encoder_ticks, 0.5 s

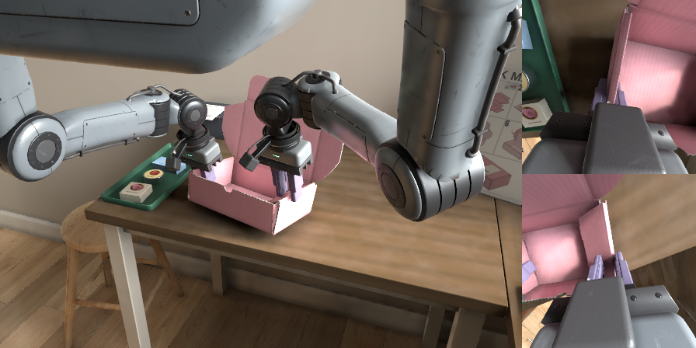R joints 17 5 -41 85 -52 -84 107, 428 -14 817, 22 -5 -97, -25 -97 0, 24. L joints 4 7 -7 82 -25 -70 17, 485 204 758, 22 -5 -97, -26 -97 -1, 12. Torso joints 678. Base. Camera -336 -243 1289, 82 31 -48, 35 -94 -1
2239,2109,1581,3013,1460,1090,3262,24,2094,2123,1964,2978,1764,1251,2246,12,678,0,0,2048

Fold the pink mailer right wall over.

2238,2108,1583,3013,1465,1087,3265,24,2041,2166,1923,3001,1829,1394,2239,3,678,0,0,2048
